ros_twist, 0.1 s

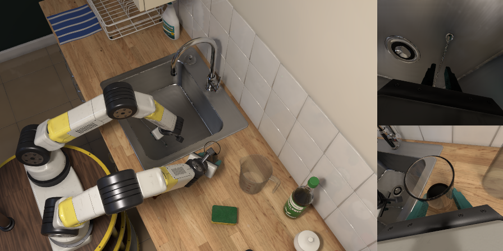R 675 -148 962, 57 34 -74, 51 -86 0, 61. L 570 180 774, -14 51 -85, -97 -26 0, 26. Camera 264 -692 2337, 25 45 -86, 88 -47 1

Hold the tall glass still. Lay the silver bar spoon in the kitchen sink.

right_twist: {linear: {x: 0.000, y: 0.000, z: 0.000}, angular: {x: 0.00, y: 0.00, z: 0.00}}
right_gripper: {position: 0.100}
left_twist: {linear: {x: -0.001, y: -0.004, z: 0.223}, angular: {x: 0.00, y: 0.00, z: 0.00}}
left_gripper: {position: 0.026}
